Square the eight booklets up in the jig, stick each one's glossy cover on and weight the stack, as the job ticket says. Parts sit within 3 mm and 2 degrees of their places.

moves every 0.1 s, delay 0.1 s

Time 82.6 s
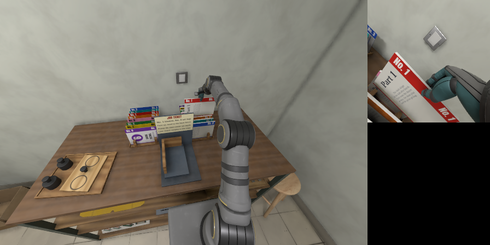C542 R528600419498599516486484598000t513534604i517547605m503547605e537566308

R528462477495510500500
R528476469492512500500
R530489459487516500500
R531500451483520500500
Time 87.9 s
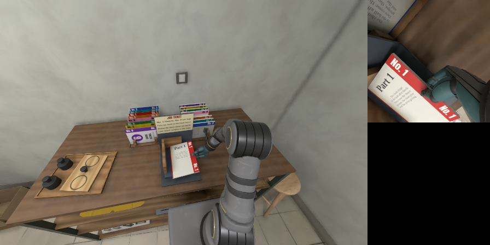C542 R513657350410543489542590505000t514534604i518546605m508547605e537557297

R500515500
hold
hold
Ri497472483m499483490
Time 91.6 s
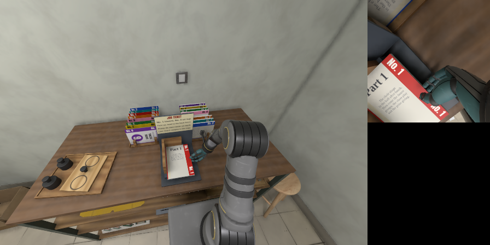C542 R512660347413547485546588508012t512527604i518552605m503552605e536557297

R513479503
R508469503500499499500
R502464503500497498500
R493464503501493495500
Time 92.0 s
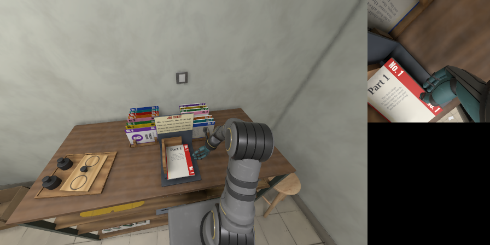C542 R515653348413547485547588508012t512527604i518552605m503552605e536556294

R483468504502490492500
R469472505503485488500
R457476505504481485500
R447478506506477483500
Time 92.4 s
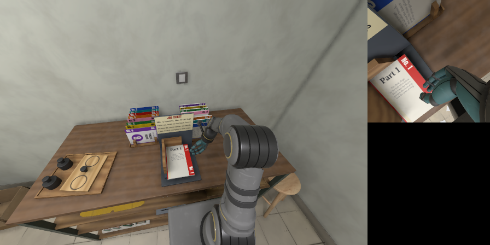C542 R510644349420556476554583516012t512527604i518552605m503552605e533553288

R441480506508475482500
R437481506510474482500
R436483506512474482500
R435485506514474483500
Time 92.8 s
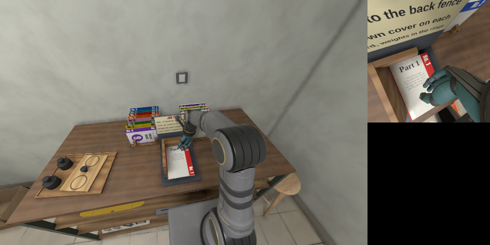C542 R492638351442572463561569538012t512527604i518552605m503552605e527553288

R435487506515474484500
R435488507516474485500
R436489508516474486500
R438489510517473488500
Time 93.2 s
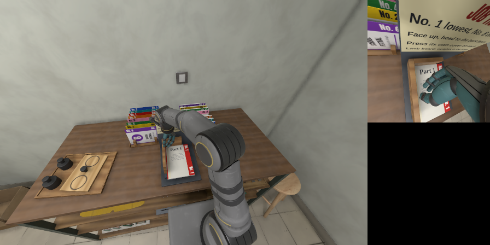C542 R472634353468587463557550565012t512527604i518552605m503552605e519555290

R440489512518473489500
R444489517519473491500
R449489522520473492500
R455490530520473494500
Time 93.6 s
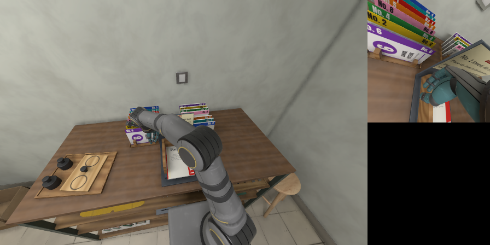C542 R454631357489596474539528587012t512527604i518552605m503552605e509560293

R460490536520473495500
R466490542520473497500
R470490546520473498500
R476491546518474500500
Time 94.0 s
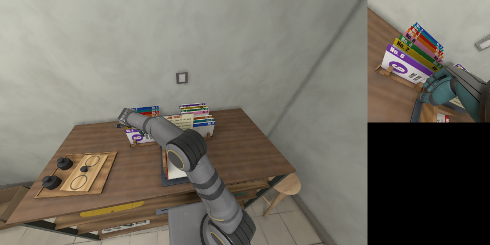C542 R441628369499600494512506599012t512527604i518552605m503552605e501566296

R481492543516477501500
R487494536512482501500
R492495527509487501500
R496497517
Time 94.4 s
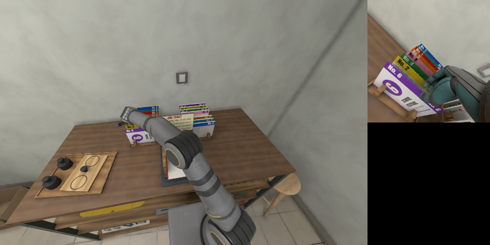C542 R435626382499600510488490599012t512527604i518552605m503552605e499571300

R499498508503496501500
hold
hold
R501499501
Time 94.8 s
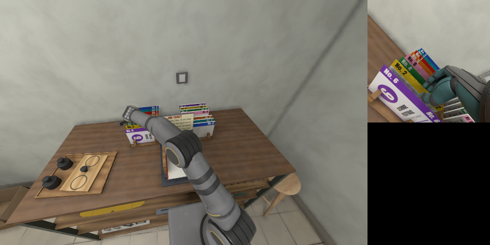C542 R434625385498599513483487598012t512527604i518552605m503552605e499572301

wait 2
R501507500e502501503
R501515500
R501521500
R501523500
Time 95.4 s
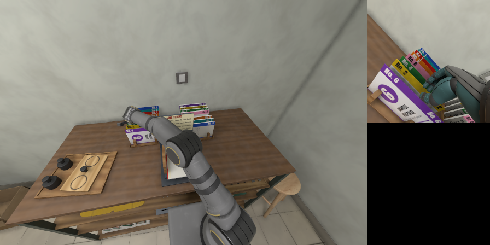C542 R434627386498599513483486598012t512527604i518552605m503552605e499572302

R501521500
R501518500
R501512500
hold
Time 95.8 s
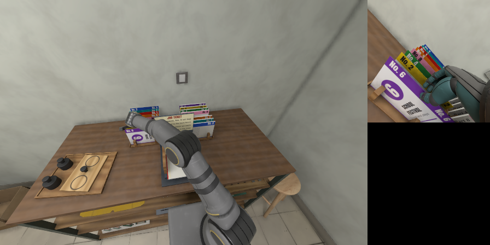C542 R434634385498599513483486598012t512527604i518552605m503552605e498574302

hold
hold
R501500500
hold
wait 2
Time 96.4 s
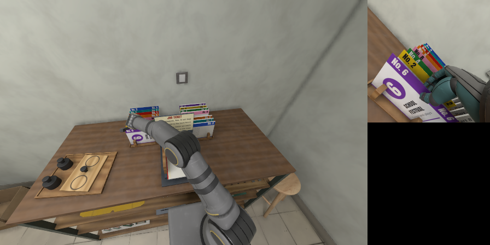C542 R434636385498599513483486598012t512527604i518552605m503552605e498574302

R502499500
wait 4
Rt500503500i500495500m500495500
hold
Rt500503500i500494500m500495500
Rt500503501i500494500m500495500
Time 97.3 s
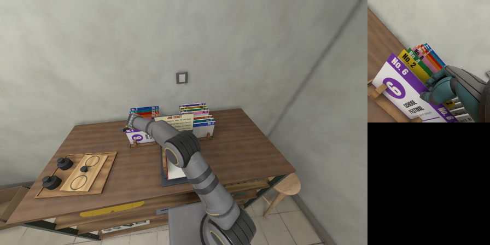C542 R434636385498599513483486598006t513529604i518548606m503548605e498574302

Rt500503500i500495499m500495500
Rt500504500i500496499m500496500
R502500497t500505500
R503499490t502515494i499490496m500496497
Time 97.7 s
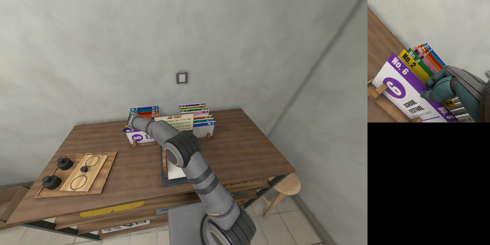C542 R434636385498599513483486598000t513532605i518543605m503543606e498574302

R504499483t504528485i497480490m501491494
R505499478t506537474i496473483m501486491
R505499479t505534477
Ri496472482m500485491
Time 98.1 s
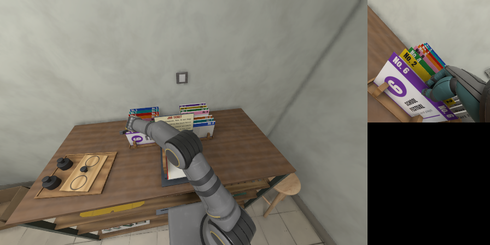C542 R435636380498599514483486598000t513537603i518543606m504544605e499571299

hold
hold
hold
hold
hold
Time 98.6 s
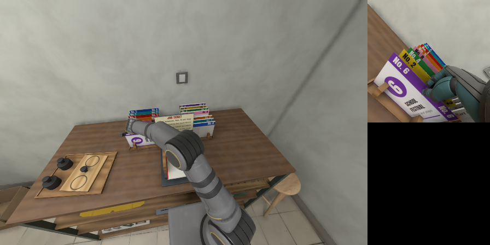C542 R435636378498599514483486598000t513536603i518543605m504543605e500568297

Rt503518491i498485493m500492496
Rt500501500i500501500m500500501
Rt500499500m500501500
Rt500499500i500502500m501502500
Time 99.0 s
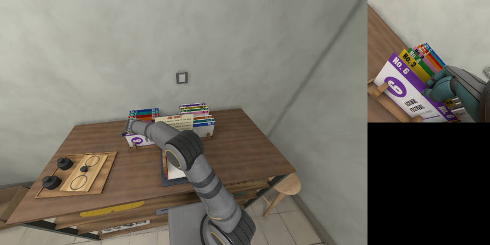C542 R435636378498599513483486598000t513535604i518543606m503544606e500568297

Rt500499499i500502499m500502499
Rt500498499i500502499m500503499
Rt500493500i500508500m500506500
Ri500506500
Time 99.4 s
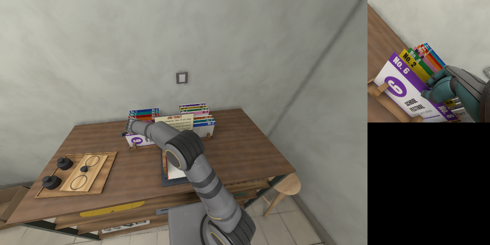C542 R435636378498599513483486598001t512533603i518546605m503546605e500568297

Rt500496501
hold
R501494500
R501484500
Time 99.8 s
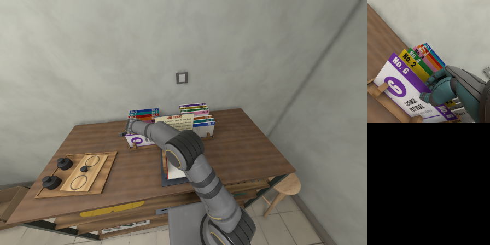C542 R435636378498599513483486598012t512527604i518552605m503552605e500568297

R501474500
R501468501
R501472502
R500482505
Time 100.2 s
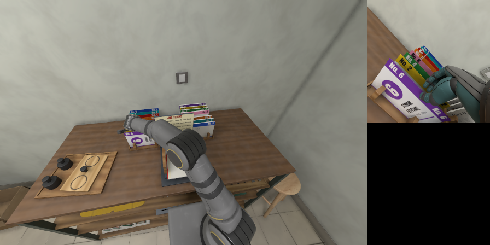C542 R435630378498599513483486598012t512527604i518552605m503552605e501567297

R499491505
R499497504500501500500
hold
R501500501
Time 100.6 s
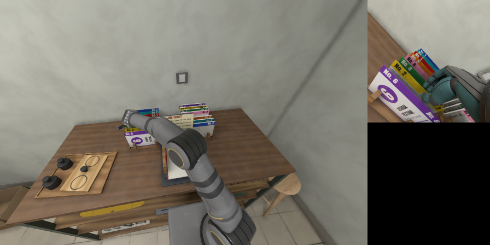C542 R435625379498599513484487598012t512527604i518552605m503552605e501567297

hold
hold
hold
R501507500
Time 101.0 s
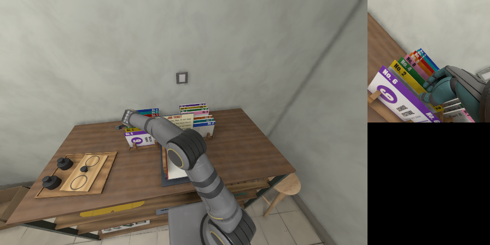C542 R435625379498599514484486598012t512527604i518552605m503552605e501567297

R501514500
R501520500
R501522500
R501521500
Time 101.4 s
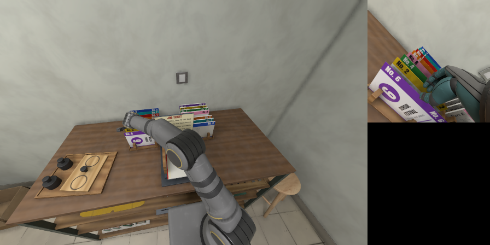C542 R435630379498599513484486598012t512527604i518552605m503552606e500568297

R502518500
R501513500
hold
hold
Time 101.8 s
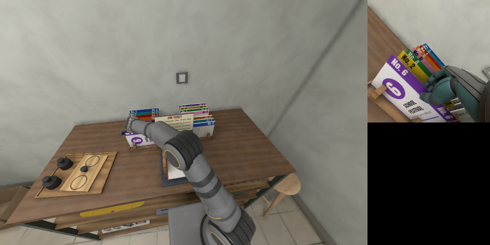C542 R435635379498599513484486598012t512527604i518552605m503552605e499569298

hold
hold
Rt500502500i500498500m500497500
Rt500505500i500496500m500494500
hold
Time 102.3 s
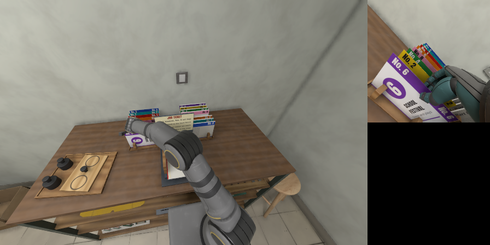C542 R435636379498599513484486598010t512528604i518551605m503550606e499570298

Rt500504500i500496500m500494499
Rt500504500i500496500m500495499
Rt500504500i499496500m500496500
Rt500499500i499495500m501500500
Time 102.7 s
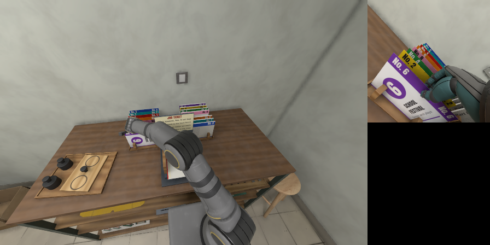C542 R435636379498599514484486598000t512532605i518546605m503544605e499570298

Rt501507497i499496498m500497498
Rt503523489i499487493m501492495
Rt505535479i499480487m501488493
Rt506536476i498478486m501486492
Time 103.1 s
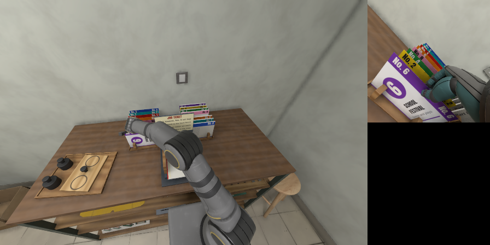C542 R435636379498599513484486598000t513535604i517543604m504543605e499570298

R502499496t506535477
R503499493
Ri498478486
R502499498t506534477
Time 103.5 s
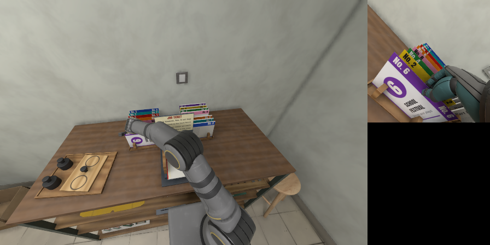C542 R435636378498599514484486598000t513536603i518543604m503543605e499569297

R501499500
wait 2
Rt502519491i499488494m501492496
Rt500499500i500499500m500499500
Ri500501500m500501500
Rt500499500i500502500m500502500
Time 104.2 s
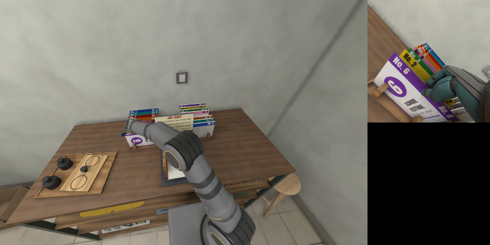C542 R435636378498599514484486598000t513535604i517543604m503544605e499568297

Rt500499499i500502499m500502499
Rt500498500i500502500m500503500
Rt500494500i500506500m500506500
Ri500506501
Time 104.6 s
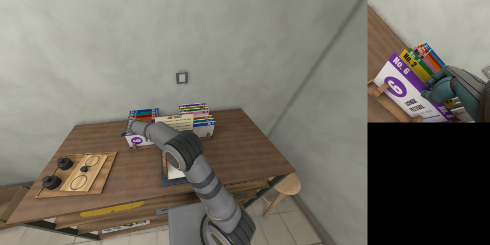C542 R435636378498599513484486598001t512532603i517546604m503546605e499568297

Rt500496501i500504501
hold
R501495500
R501488500
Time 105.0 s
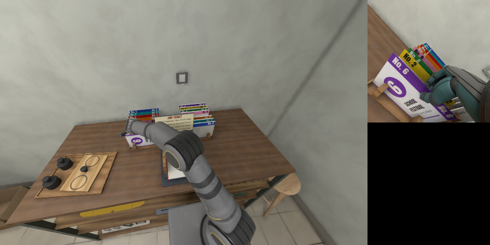C542 R435636378498599513484486598012t512527604i518551605m503551605e499568297

R501479501
R501472501
R501471501
R500475502
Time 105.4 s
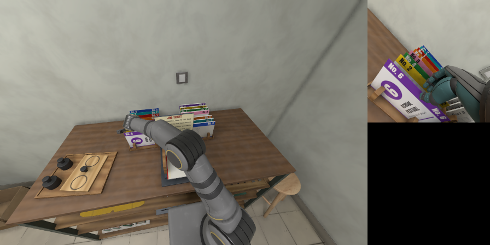C542 R435629378498599514484486598012t512527605i517551605m503552605e500567297

R500483508
R499492517
R498499523500499501500
R497502524
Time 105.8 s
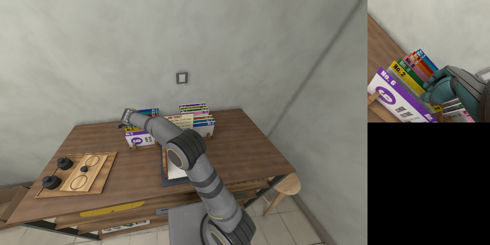C542 R435624381498599514484486598012t512527605i517551605m503552605e501568297

R498503520
hold
R500501506
hold
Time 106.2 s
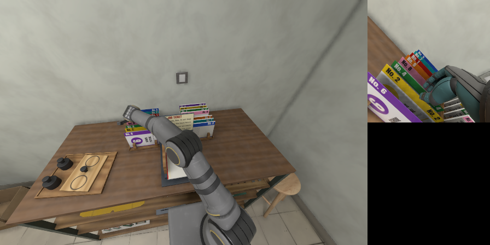C542 R434625386497599513483486598012t512527605i517551605m503552605e499572301

hold
hold
R501507500
R501514500
R501520500
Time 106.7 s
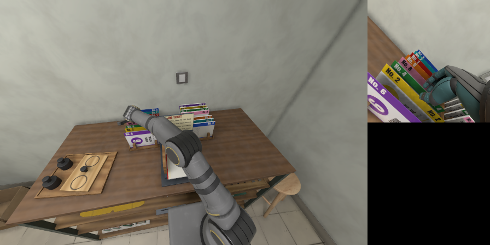C542 R433626387497599514484486598012t512527605i517551605m503552605e499573302

R501522500
R501521500
R502519500
R502513500
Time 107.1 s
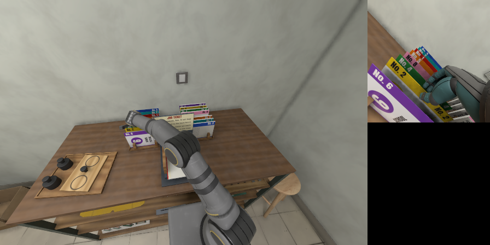C542 R433633387497599514483486598012t512527605i517551605m503552605e498574302

hold
hold
hold
hold
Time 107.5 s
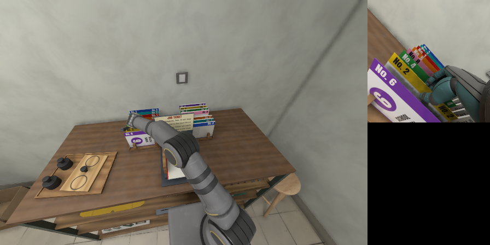C542 R434636387497599514483486598012t512527605i517551605m503552605e497575302

Rt500504500i500497500m500497500
Rt500506500i500495500m500495500
Ri500495500m500495500
Rt500505500i500494500m500495500
Rt500505500i500494500m500495500
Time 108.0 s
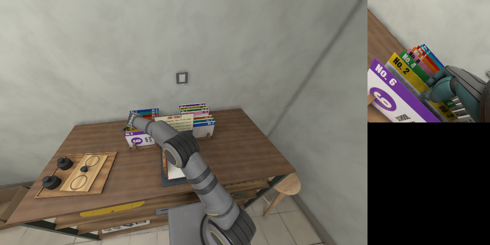C542 R434636387497599514483486598002t512532605i518547606m503547605e497575302

R501499497t501505498i500496498m500498499
R502499495t502520491i499487494m501494496
R502500496t505533480i498479487m501490493
R501499500t506537474i498475484m501487492
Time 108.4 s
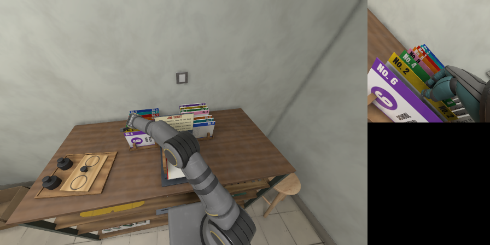C542 R434636386497599514483486598000t513536604i518544605m504544605e498574302

Rt506535476
Rt506535476
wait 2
Rt503519491i499487494m500493497
Rt501500500i500499500m500499500
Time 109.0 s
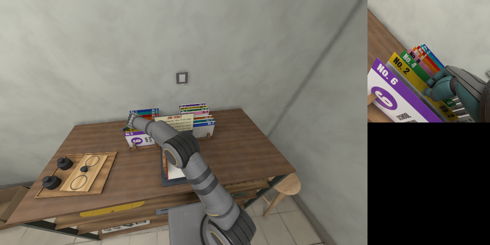C542 R434636386497599514483486598000t513537603i517543605m503544604e498574302

Rt500499500i500501500m500501500
Rt500499500i500501500m500502500
Rt500499499i500502499m500502499
Rt500498499i500502499m500503499
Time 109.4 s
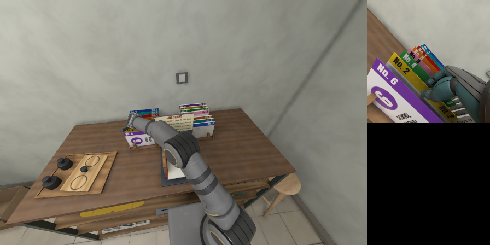C542 R434636386497599514483486598000t513534604i518546605m503546605e498574302

Rt500494500i500506500m500505500
Rt500494501
hold
hold
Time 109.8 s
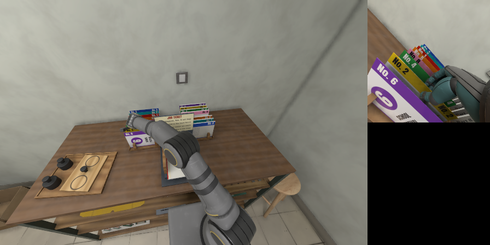C542 R434636386497599514483486598010t513529604i518551605m503551605e498574302

R501495500
R501486500t500499500
R501477500
R501469500
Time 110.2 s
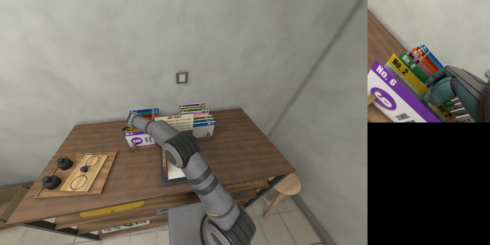C542 R434634386497599514483486598012t513527604i518552605m503551605e498574302

R501471501
R501480503
R501490504
hold
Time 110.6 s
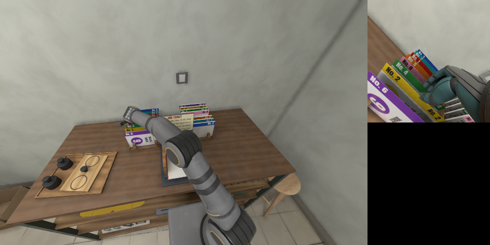C542 R434626386497599514484486598012t513527604i518552605m503551605e499572301

hold
R501499500500501500500
hold
hold
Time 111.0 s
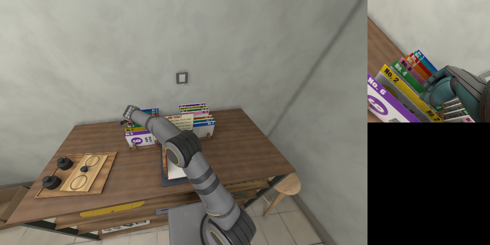C542 R434625387497599514484486598012t513527604i518552605m503551605e499573302

hold
R501507501
R501515500
R501521500
